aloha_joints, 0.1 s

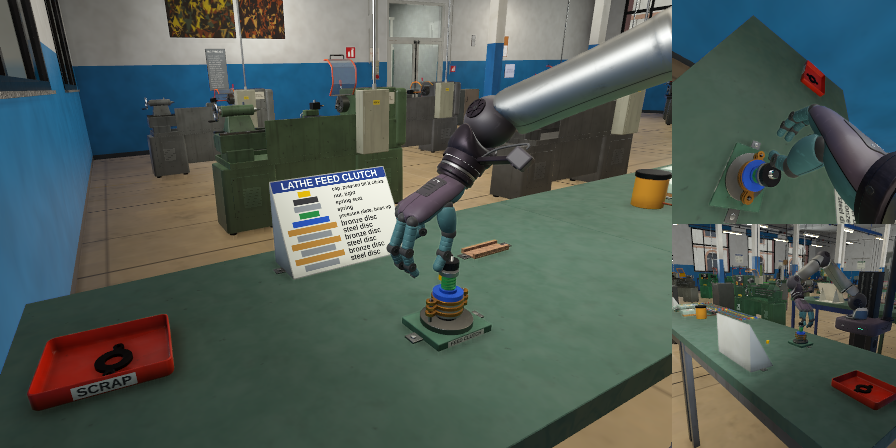R joints 61 43 60 95 1 58 -87, 504 -43 122, 0 0 -100, 23 97 0, 27, tips 22 28 123, 24 69 125, 6 70 125, -10 43 56, -22 42 51. Torso joints 681. Base. Camera 73 384 395, 80 -50 -32, -54 -84 -3
[1.060, 0.751, 1.039, 1.654, 0.014, 1.007, -1.521, 0.28, 0.022, 0.028, 0.123, 0.024, 0.069, 0.125, 0.006, 0.070, 0.125, -0.010, 0.043, 0.056, -0.022, 0.042, 0.051, 0.681, 0.000, 0.000, 0.000]

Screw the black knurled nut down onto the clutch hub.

[1.057, 0.782, 1.020, 1.593, -0.004, 1.049, -1.541, 0.29, 0.014, 0.027, 0.123, 0.024, 0.069, 0.125, 0.006, 0.069, 0.125, -0.011, 0.042, 0.056, -0.021, 0.042, 0.051, 0.681, 0.000, 0.000, 0.000]
